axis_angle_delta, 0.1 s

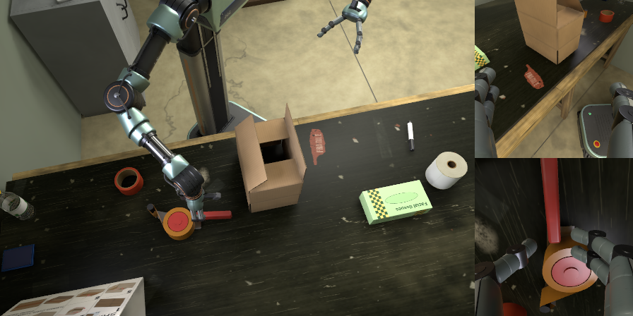R 375 -614 105, 0 1 -100, 59 -81 -1, 39, tips 0 -29 145, 12 27 147, -12 28 146. L 460 146 297, -1 -88 -47, -100 4 -7, 126, tips 0 75 146, 12 -74 147, -12 -74 147. Base. Camera 798 -872 1318, -31 36 -88, 81 58 -5

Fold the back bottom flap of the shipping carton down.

right position: 0.1 0.0 0.2; gripper: 3.9; thumb: 0.0 0.0 0.0; index: 0.0 0.0 0.0; middle: 0.0 0.0 0.0
left position: 0.1 0.0 0.2; thumb: 0.0 0.0 0.0; index: 0.0 0.1 0.1; middle: 0.0 0.0 0.0
base: 0.0 0.0 0.0
